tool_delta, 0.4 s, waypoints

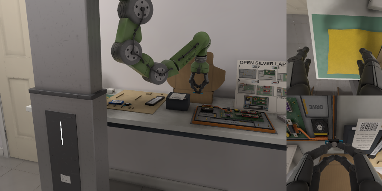R 302 289 1238, 5 98 21, -96 -1 27, 12, tips 19 -13 147, 18 16 148, -18 6 145, -18 -5 145. L -475 285 1496, 0 100 0, 96 0 -29, 126, tips 18 74 147, 18 -74 147, -18 -74 147, -18 74 147. Base. Camera 1220, 0 26 96, 100 -1 0

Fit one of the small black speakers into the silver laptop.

R639467512501501502488t500514494i500479491m500486493r500514493 L499500500 B500500500
